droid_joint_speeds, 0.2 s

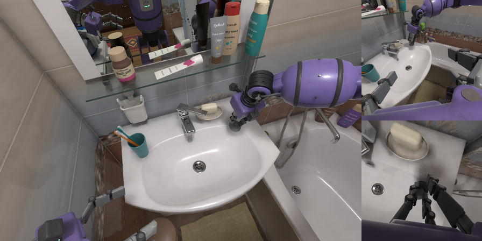R joints 85 63 -78 94 -108 64 53, 646 -194 964, 30 1 -95, 4 -100 0, 15. L joints -16 68 31 133 125 -54 142, 359 212 1147, 34 -84 -42, -85 -46 25, 128. Torso joints 512. Camera 239 112 1541, 64 -11 -76, -27 -96 -10

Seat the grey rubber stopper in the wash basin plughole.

[0.15, -0.12, -0.13, 0.50, -0.22, 0.17, 0.69, 0.90, 0.00, 0.00, 0.04, 0.02, 0.01, 0.00, 0.02, 0.00, -0.006]
